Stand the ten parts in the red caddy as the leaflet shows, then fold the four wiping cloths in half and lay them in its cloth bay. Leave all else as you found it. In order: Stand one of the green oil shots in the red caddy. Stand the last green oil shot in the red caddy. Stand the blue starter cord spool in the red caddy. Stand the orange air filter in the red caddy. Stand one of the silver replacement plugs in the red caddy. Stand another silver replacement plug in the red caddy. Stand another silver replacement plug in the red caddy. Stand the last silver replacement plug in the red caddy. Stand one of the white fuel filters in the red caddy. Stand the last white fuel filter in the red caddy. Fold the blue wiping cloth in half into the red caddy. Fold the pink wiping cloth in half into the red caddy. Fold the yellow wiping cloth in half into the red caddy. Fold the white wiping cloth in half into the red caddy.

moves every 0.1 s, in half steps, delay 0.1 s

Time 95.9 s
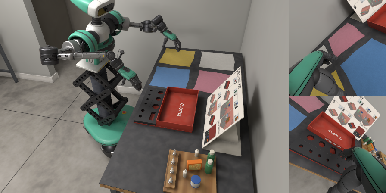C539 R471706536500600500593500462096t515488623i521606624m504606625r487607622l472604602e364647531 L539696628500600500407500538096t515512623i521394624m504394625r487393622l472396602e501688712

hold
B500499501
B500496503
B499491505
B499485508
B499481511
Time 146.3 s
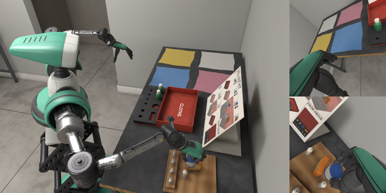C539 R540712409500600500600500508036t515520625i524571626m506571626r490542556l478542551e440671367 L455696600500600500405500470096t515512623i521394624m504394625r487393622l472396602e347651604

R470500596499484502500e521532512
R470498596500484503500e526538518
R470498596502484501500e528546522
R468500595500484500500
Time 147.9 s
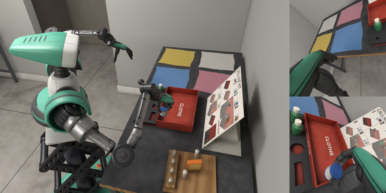C539 R514712494500600500582500557036t515520624i524571626m506571626r490542556l478542551e469701405 L455696600500600500405500470096t515512623i521394624m504394625r487393622l472396602e347651604

R472500595500482500500e527502570
R471502594500482500500
R472504593501482498500
R474518582503484500500
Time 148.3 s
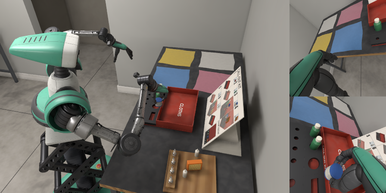C539 R509713511500600500575500566036t515520625i524571626m506571626r490542556l478542551e474701420 L455696600500600500405500470096t515512623i521394624m504394625r487393622l472396602e347651604

R479536568502486501500
R487548540
R495552514
R500542500501500498500
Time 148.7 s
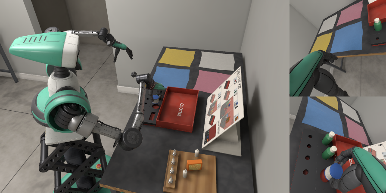C539 R506722521499600500571501570036t515520625i524571626m506571626r490542556l478542551e473705426 L455696600500600500405500470096t515512623i521394624m504394625r487393622l472396602e347651604

R500526497
R500510497
hold
hold
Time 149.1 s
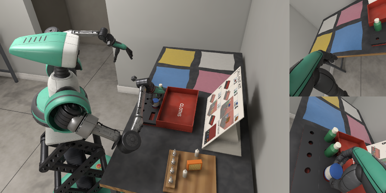C539 R507726521500600500571500570036t515520624i524571626m506571626r490542556l478542551e472706425 L455696600500600500405500470096t515512623i521394624m504394625r487393622l472396602e347651604

hold
R500500500
R501504498
R501508498
R501508498
R500506497
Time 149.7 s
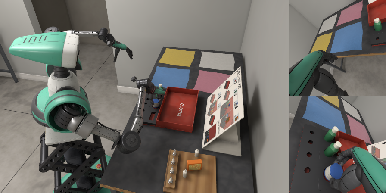C539 R507727521500600500571500570036t515520624i524571626m506571626r490542556l478542551e472707425 L455696600500600500405500470096t515512623i521394624m504394625r487393622l472396602e347651604

Rt502513497r500501500
R500504500
R500506500
R500508500
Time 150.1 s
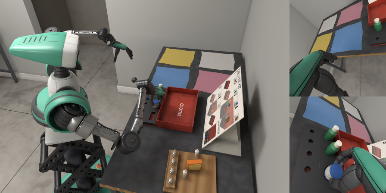C539 R507728520500600500571500570035t516521624i524571626m506571626r490543556l478542551e471707424 L455696600500600500405500470096t515512623i521394624m504394625r487393622l472396602e347651604

R500506500
R500506500
R500508500
R500508500
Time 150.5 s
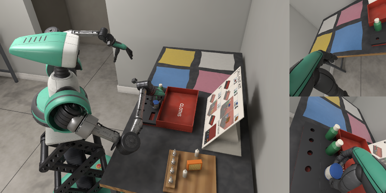C539 R507730520500600500571500570035t516521624i524571626m506571626r490543556l478542551e471708424 L455696600500600500405500470096t515512623i521394624m504394625r487393622l472396602e347651604

R500508500
R500508500
R498508499
R498508499
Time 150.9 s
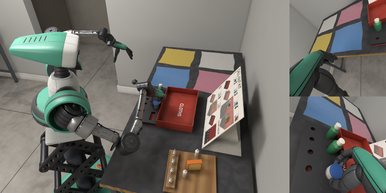C539 R507731520500600500571500570035t516521624i524571626m506571626r490543556l478542551e471709424 L455696600500600500405500470096t515512623i521394624m504394625r487393622l472396602e347651604

R498508499
R500498500
hold
hold
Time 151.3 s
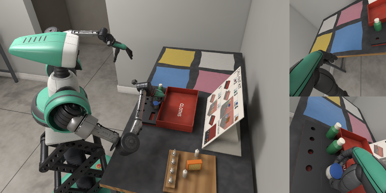C539 R507731520500600500571500570035t516521624i524571626m506571626r490543556l478542551e471709424 L455696600500600500405500470096t515512623i521394624m504394625r487393622l472396602e347651604

hold
hold
Rt500512498
hold
hold
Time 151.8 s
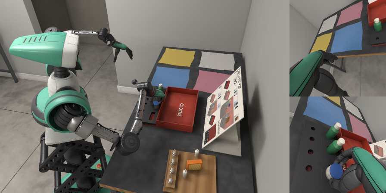C539 R507731520500600500571500570036t515521624i524571626m506571626r490543556l478542551e471709424 L455696600500600500405500470096t515512623i521394624m504394625r487393622l472396602e347651604

R498502499t500507499i500496499m500497499
Rt501501500i500499500m500499500
Rt501499500i500501500m500501500
R500500500t501499500i500502500m500502500
Rt500498500i500503500m500503500
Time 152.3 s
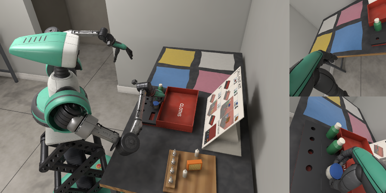C539 R507732520500600500571500570039t516519624i524573626m506573626r490543556l478542551e470709424 L455696600500600500405500470096t515512623i521394624m504394625r487393622l472396602e347651604

Rt500498500i500503500m500503500
Rt500494500i500507500m500507500r500499502l500499501
Rt500496500m500507500r500499504l501498505
Rm500507500l500499504
Ri500501499m500505499r500499506l501499506
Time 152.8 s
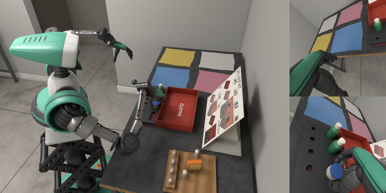C539 R507732520500600500571500570050t515514624i524580626m507578626r490542559l478540553e470709424 L455696600500600500405500470096t515512623i521394624m504394625r487393622l472396602e347651604

Rm499504499
Rr500499504l501499504
Rr500499503l500500502
Rm499503501r500500502
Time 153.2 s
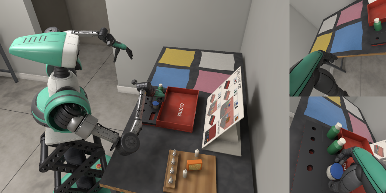C539 R507732520500600500571500571052t515514624i524580625m506581624r490541565l479539559e470709424 L455696600500600500405500470096t515512623i521394624m504394625r487393622l472396602e347651604

Rr500500501
R503496500
R503488500m500501500
R500474500m500501500
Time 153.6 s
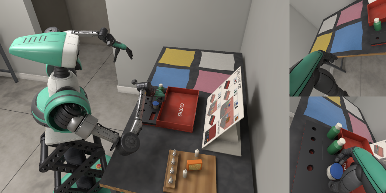C539 R507731520500600500571500571052t515514624i524580625m506582625r490541566l478539559e471708424 L455696600500600500405500470096t515512623i521394624m504394625r487393622l472396602e347651604

R500456500m500500501
R502440494t500494500i500505500m500504500
R508428479500504500500t500489500i500511500m500509500
R516438453500510500500t500484500i500516500m500514499
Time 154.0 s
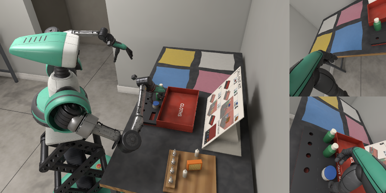C539 R508719518500600500572500570062t515509624i524585625m506586626r490541566l478539559e473704425 L455696600500600500405500470096t515512623i521394624m504394625r487393622l472396602e347651604

R526464425500516500500t500483500i500517501m500516500
R533486408500518500500t500484499i500515499m500516500
R536492403500520500500
R536492403499520502500
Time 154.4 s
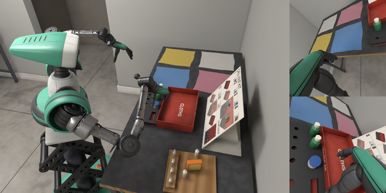C539 R514714501501600501580499560096t515489624i524605625m506605626r490541566l478539559e471703412 L455696600500600500405500470096t515512623i521394624m504394625r487393622l472396602e347651604

R536494403499520502500e480484430
R535494405500520500500
R534494402500520500500
R534492402500520500500
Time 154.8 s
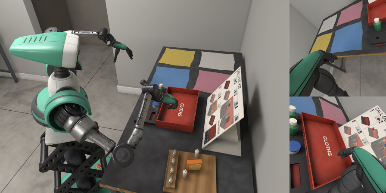C539 R521713480500600501588499547096t515488623i524605624m506607625r490541566l478539559e466699398 L455696600500600500405500470096t515512623i521394624m504394625r487393622l472396602e347651604

R534494402499520502500
R535496405499520502500
R536496403498520499500
R536498403498520499500
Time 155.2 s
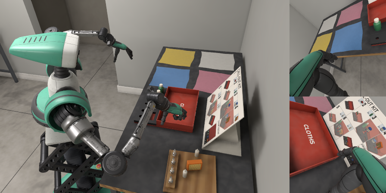C539 R529712459500600501594500534096t515488623i524606624m506607625r490541566l478539559e460695386 L455696600500600500405500470096t515512623i521394624m504394625r487393622l472396602e347651604

R536498403500518500500
R535498405500516500500
R536500403500518500500e470466462
R536502403500518500500
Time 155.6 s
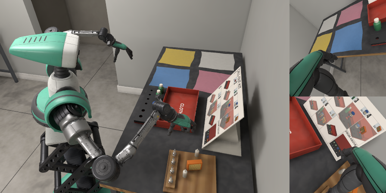C539 R536712439500600501598500521096t515488623i524606624m506607625r490541566l478539559e453689378 L455696600500600500405500470096t515512623i521394624m504394625r487393622l472396602e347651604

R536502403500516500500
R535504405498516499500
R535508408498518499500
R529520423500516500500
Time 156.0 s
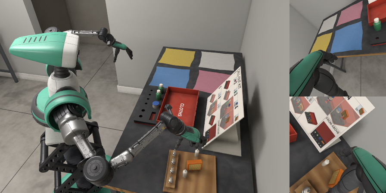C539 R544713419500600500600500509096t515488623i524606624m506607625r490541566l478539559e449684373 L455696600500600500405500470096t515512623i521394624m504394625r487393622l472396602e347651604

R521536449
R514542473498504499500
R508532489
R504518498
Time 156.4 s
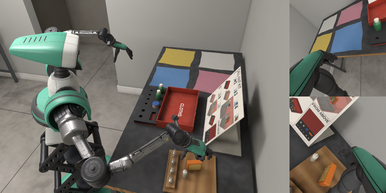C539 R547721411500600500600500505096t515488623i524606624m506607625r490541566l478539559e447685373 L455696600500600500405500470096t515512623i521394624m504394625r487393622l472396602e347651604

hold
R499502502
hold
hold
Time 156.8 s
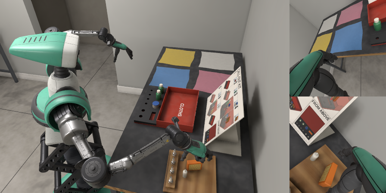C539 R547721411500600500600500505096t515488623i524606624m506607625r490541566l478539559e447685373 L455696600500600500405500470096t515512623i521394624m504394625r487393622l472396602e347651604

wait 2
Ri499500500m500498500
Ri497500500m499481498
Ri494500500m498452484
Ri493500500m500443459
Ri494500500m501460454
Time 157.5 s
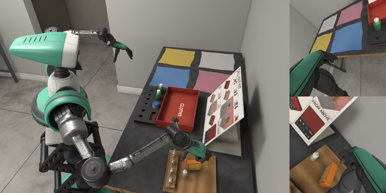C539 R547721411500600500600500505080t515488623i519606624m504559609r490541566l478539559e447685373 L455696600500600500405500470096t515512623i521394624m504394625r487393622l472396602e347651604

Rm502484467
hold
Rm500499495
hold
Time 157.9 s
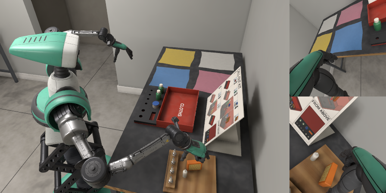C539 R547721411500600500600500505071t515488623i515606624m506543575r490541566l478539559e447685373 L455696600500600500405500470096t515512623i521394624m504394625r487393622l472396602e347651604

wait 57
R501502498t500509502i500492502
R501508498i500490503
R501518498t500505501i500494501
R501524498t500502501i500497501
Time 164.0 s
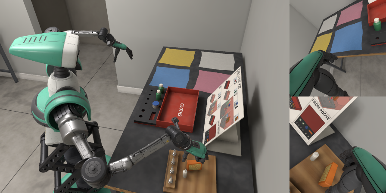C539 R548723411500600500600500505059t515496625i515597626m506543574r490541566l478539559e447685373 L455696600500600500405500470096t515512623i521394624m504394625r487393622l472396602e347651604

R498528499t500505501i500494501m500500498r500500499l501500499
R500526500t500501500i500499500m501500500r500500501l501500500
R500520500499500502500t500504500i500496500m500500499r500500499
R500512500t500507501i500494501m500500497r500500497l500500498
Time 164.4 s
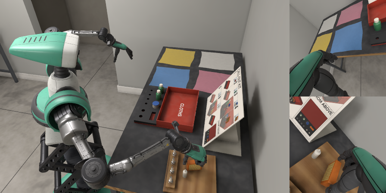C539 R548728411500600500600500505055t515498625i515594626m507543574r490540566l479539559e447687373 L455696600500600500405500470096t515512623i521394624m504394625r487393622l472396602e347651604

R500504500500500500500t500510501i500491501r500500497
Rt500496499i500505499m500500502r500500501l500500501
Rr500500502l500500502
Rt500494498i500506498r500500503
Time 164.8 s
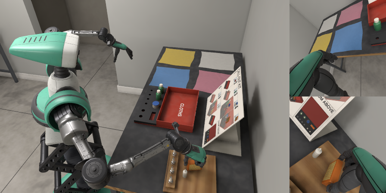C539 R548729411500600500600500505054t515500625i515594626m506543573r490540565l479539559e447687373 L455696600500600500405500470096t515512623i521394624m504394625r487393622l472396602e347651604

Rt500501499i500499499
Rt500504500i500496500
Rt500505500i500495500
Rt500505500i500495500
Rt500504500i500496500
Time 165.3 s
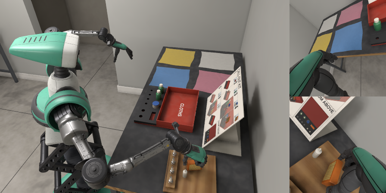C539 R548729411500600500600500505049t515502624i515590625m506543574r490540566l479539559e447687373 L455696600500600500405500470096t515512623i521394624m504394625r487393622l472396602e347651604

Rt500505500i500495500
Rt500505500i500495500
Ri500495500
Ri500497500m500500499r500500499
Rt500507500i500492500m500500497r500500497l500500498
Rt500512500i500488500
Rm500500497r500500497l501500497
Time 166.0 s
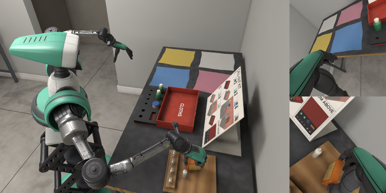C539 R548729411500600500600500505043t515506624i515586625m506544573r490540564l478539558e447687373 L455696600500600500405500470096t515512623i521394624m504394625r487393622l472396602e347651604

Rt500513500i501488500m500500497r500500497
Rm500500497r500500497l501501498
Rm500500497r500500497l501501498
Rm500500497r500500497l500500498
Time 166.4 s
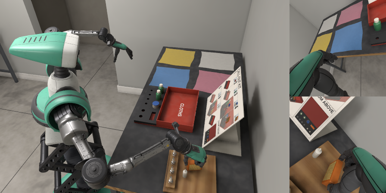C539 R548729411500600500600500505042t515507625i515585626m506544568r490540561l479540555e447687373 L455696600500600500405500470096t515512623i521394624m504394625r487393622l472396602e347651604

Rm500500497l500500498
Rm500500497r500501497l500500498
hold
R500492500m500501498l500501498
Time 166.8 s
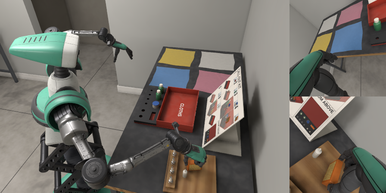C539 R548729411500600500600500505042t515507625i515585626m506544565r490541558l479540553e447687373 L455696600500600500405500470096t515512623i521394624m504394625r487393622l472396602e347651604

R500482500
R500464500t501512499m500501498r499501499
R497448500
R498428503
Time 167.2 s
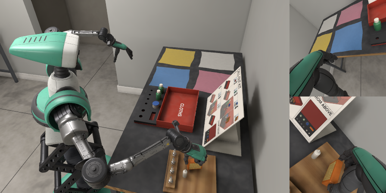C539 R548724411500600500600500505043t515507624i515585626m506545563r490542557l478541551e447685373 L455696600500600500405500470096t515512623i521394624m504394625r487393622l472396602e347651604

R493422510500498500500r500502499
R479442529500486500500
R463474552500476500500
R454492566502470501500
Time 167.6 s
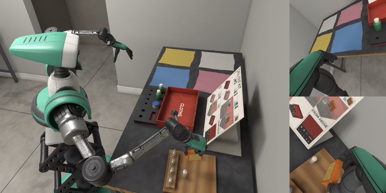C539 R545711415500600500599500511043t515507624i515585626m506545563r490543556l478541551e448683372 L455696600500600500405500470096t515512623i521394624m504394625r487393622l472396602e347651604

R452498569502468501500
R451500570500468500500
R451502570500468500500
R452502572502468501500e502500501
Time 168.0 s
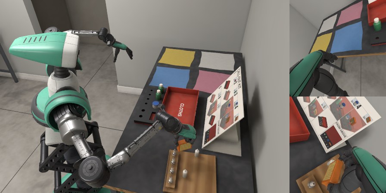C539 R534710430500600499594500533043t515507624i515585626m506545563r490543556l478541551e446682371 L455696600500600500405500470096t515512623i521394624m504394625r487393622l472396602e347651604

R454500573502470501500
R454500576502470501500
R456502577502468501500
R459502576500468500500
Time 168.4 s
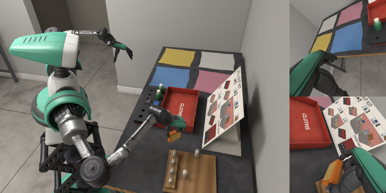C539 R524711446500600500584500554043t515507624i515585626m506545563r490543556l478541551e449685374 L455696600500600500405500470096t515512623i521394624m504394625r487393622l472396602e347651604

R459500576500468500500
R459500579500468500500
R462500578502468501500
R464502580502470501500
